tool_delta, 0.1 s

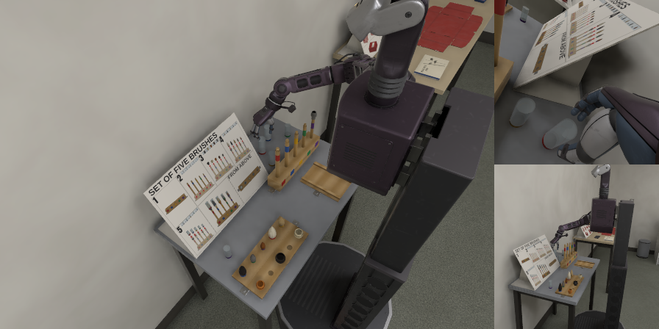R 5 955 931, 3 100 -6, -90 0 -43, 43, tips 12 11 105, 20 67 105, 5 67 105, -9 34 50, -18 34 45. Base. Camera 1058, -5 77 63, 100 7 0

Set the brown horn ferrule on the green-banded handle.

R516472500504511487501t500499500i500500500m500500500r500500504l501499503 B500500500
